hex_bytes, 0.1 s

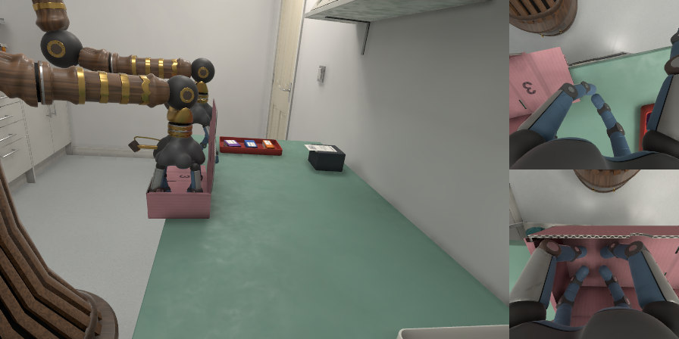R -171 388 735, -1 100 -3, 59 4 81, 40, tips 0 -32 177, 29 0 176, 0 27 175, -29 0 176. L -193 353 1085, -9 99 6, -66 -10 75, 195, tips 0 150 153, 8 0 178, 0 -140 161, -13 -8 177. Base. Camera 1266, 3 36 93, 100 -9 0

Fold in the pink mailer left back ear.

800800800800800800C6380080080080C7F78018008008008008008008AA81B81F7F9801815000800800800800800800800800800800800800800800800
